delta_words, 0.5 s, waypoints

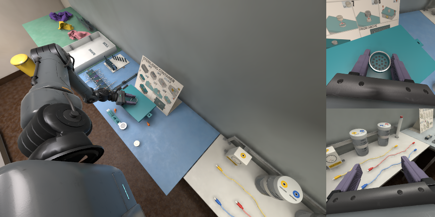R 275 647 -270, 94 35 4, 12 -21 -97, 94. L -214 771 452, 81 56 14, 18 -1 -98, 50. Base. Head 57 64. Camera 927, 0 90 45, 100 0 0

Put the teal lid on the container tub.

R right 0 L left 44 down 18 away 45 ccw 1 close 10 B500500501 E500500
